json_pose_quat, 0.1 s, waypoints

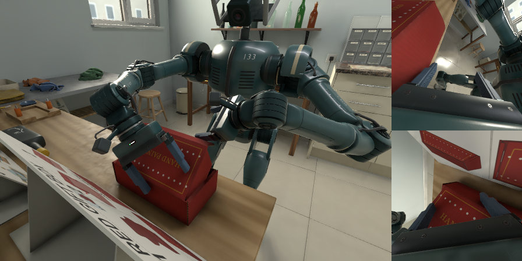R 590 50 857, -8 60 -79, 43 -70 -57, 106. L 396 52 923, -30 -83 -46, -84 1 54, 90. Base. Camera 840 294 1155, -75 -48 -45, -54 84 1
{"right": {"position": [0.590, 0.050, 0.857], "rotation": [0.320, -0.920, -0.221, -0.035], "gripper": 0.106}, "left": {"position": [0.396, 0.052, 0.923], "rotation": [0.499, 0.690, -0.505, 0.144], "gripper": 0.090}, "base": [0.000, 0.000, 0.000]}

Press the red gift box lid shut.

{"right": {"position": [0.586, 0.051, 0.853], "rotation": [0.313, -0.920, -0.235, -0.030]}, "left": {"position": [0.418, 0.052, 0.900], "rotation": [0.437, 0.668, -0.558, 0.224], "gripper": 0.091}}
